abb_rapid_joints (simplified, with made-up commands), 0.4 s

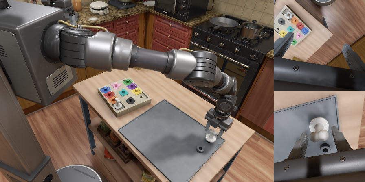R joints 71 70 -122 52 -45 22 -72, 359 -747 74, 0 0 -100, -43 -90 0, 54. L joints 136 5 -93 125 -61 37 -141, 315 15 490, 0 0 -100, 0 100 0, 110. Torso joints 914. Base. Camera -353 -615 832, 72 28 -64, 38 -92 2
T_ROB_R: MoveAbsJ [71.3,69.9,-121.5,51.6,-44.7,22.3,-71.7], v10, fine, tool0;
T_ROB_R: g_MoveTo 53.5;
T_ROB_L: MoveAbsJ [136.1,4.8,-92.5,125.1,-60.8,37.1,-140.7], v10, fine, tool0;
T_ROB_L: g_MoveTo 110.0;
Set_torso [914.4];
Set_base [0.0,0.0,0.0];

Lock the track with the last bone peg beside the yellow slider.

T_ROB_R: MoveAbsJ [71.2,69.8,-121.6,51.3,-44.6,22.4,-71.8], v10, fine, tool0;
T_ROB_R: g_MoveTo 14.6;
